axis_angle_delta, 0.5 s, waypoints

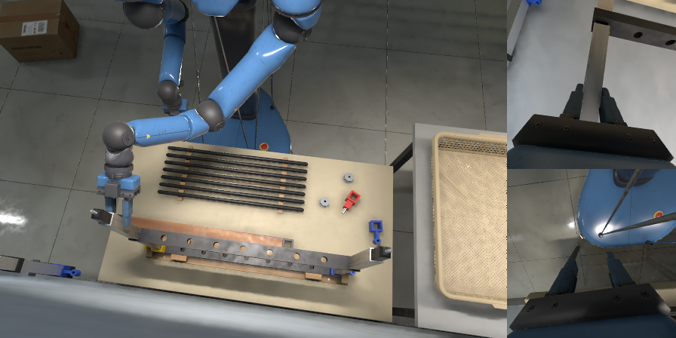R 140 -210 632, -7 0 -100, -8 100 1, 54. L 677 -174 1072, 82 1 -57, -1 100 0, 32. Base. Camera 820 217 2010, -33 -6 -94, -13 99 -2

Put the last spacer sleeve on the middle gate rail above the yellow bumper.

right position: 0.0 0.0 0.0
left position: 0.0 0.0 -0.9; gripper: 4.6
base: 0.0 0.0 0.0
